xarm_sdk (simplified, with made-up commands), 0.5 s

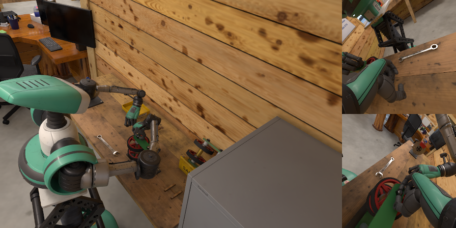R 432 127 174, -1 -1 -100, -30 95 -1, 5, tips 17 32 105, 18 61 106, 6 43 70, -10 40 62, -21 40 56. L 456 318 122, 0 1 -100, 81 58 0, 17, tips 17 -24 107, 17 -70 108, 7 -43 74, -10 -40 66, -21 -39 60. Base. Camera 6 -877 1218, 42 67 -62, 87 -49 7
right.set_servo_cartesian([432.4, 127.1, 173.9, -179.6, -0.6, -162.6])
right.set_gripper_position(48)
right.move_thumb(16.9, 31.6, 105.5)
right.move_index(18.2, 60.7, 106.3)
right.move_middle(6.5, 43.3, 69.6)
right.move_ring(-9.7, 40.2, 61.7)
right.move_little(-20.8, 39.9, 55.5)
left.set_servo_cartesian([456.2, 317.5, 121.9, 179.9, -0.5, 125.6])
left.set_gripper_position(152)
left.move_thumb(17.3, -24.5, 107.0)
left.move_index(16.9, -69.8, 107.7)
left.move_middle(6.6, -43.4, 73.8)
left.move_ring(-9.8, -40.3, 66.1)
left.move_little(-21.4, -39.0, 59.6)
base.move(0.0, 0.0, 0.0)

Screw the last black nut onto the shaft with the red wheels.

right.set_servo_cartesian([431.0, 124.5, 175.1, -179.7, -0.1, -210.2])
right.set_gripper_position(0)
right.move_thumb(18.3, 37.4, 103.8)
right.move_index(19.1, 54.7, 104.6)
right.move_middle(6.5, 43.3, 63.8)
right.move_ring(-9.6, 40.6, 57.4)
right.move_little(-21.2, 41.0, 51.6)
left.set_servo_cartesian([455.7, 318.0, 121.9, 179.8, -0.5, 125.6])
left.move_thumb(17.2, -24.6, 107.0)
left.move_index(16.8, -69.5, 107.2)
left.move_middle(6.6, -44.2, 73.1)
left.move_ring(-9.9, -40.9, 65.5)
left.move_little(-21.3, -39.0, 59.0)
